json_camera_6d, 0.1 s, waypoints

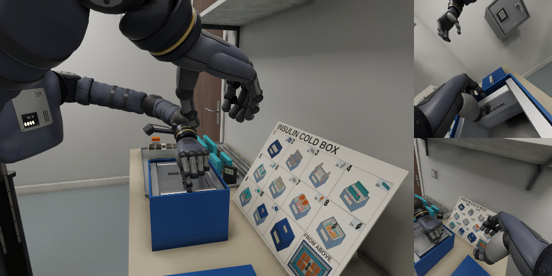R 8 -36 368, 0 72 69, 85 -36 38, 44, tips 15 17 124, 21 76 125, 4 76 125, -13 76 121, -27 79 109. L -47 123 633, 8 98 -16, -24 18 96, 8, tips 15 -31 124, 16 -63 125, 7 -44 74, -10 -40 65, -21 -39 59. Base. Camera 435, 2 -96 -27
{"right": {"position": [0.008, -0.036, 0.368], "rotation": [-0.522, -0.590, 0.616, 0.853, -0.362, 0.376], "gripper": 0.044, "thumb": [0.015, 0.017, 0.124], "index": [0.021, 0.076, 0.125], "middle": [0.004, 0.076, 0.125], "ring": [-0.013, 0.076, 0.121], "little": [-0.027, 0.079, 0.109]}, "left": {"position": [-0.047, 0.123, 0.633], "rotation": [-0.968, 0.043, -0.247, -0.236, 0.178, 0.955], "gripper": 0.008, "thumb": [0.015, -0.031, 0.124], "index": [0.016, -0.063, 0.125], "middle": [0.007, -0.044, 0.074], "ring": [-0.010, -0.040, 0.065], "little": [-0.021, -0.039, 0.059]}, "base": [0.000, 0.000, 0.000]}

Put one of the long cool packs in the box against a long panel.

{"right": {"position": [0.008, -0.037, 0.367], "rotation": [-0.524, -0.589, 0.615, 0.852, -0.364, 0.377], "gripper": 0.043, "thumb": [0.015, 0.018, 0.124], "index": [0.021, 0.076, 0.125], "middle": [0.004, 0.076, 0.125], "ring": [-0.012, 0.076, 0.122], "little": [-0.027, 0.079, 0.109]}, "left": {"position": [-0.045, 0.120, 0.628], "rotation": [-0.968, 0.040, -0.248, -0.237, 0.182, 0.954], "gripper": 0.002, "thumb": [0.015, -0.036, 0.123], "index": [0.016, -0.057, 0.124], "middle": [0.007, -0.044, 0.073], "ring": [-0.010, -0.041, 0.065], "little": [-0.021, -0.039, 0.059]}, "base": [0.000, 0.000, 0.000]}
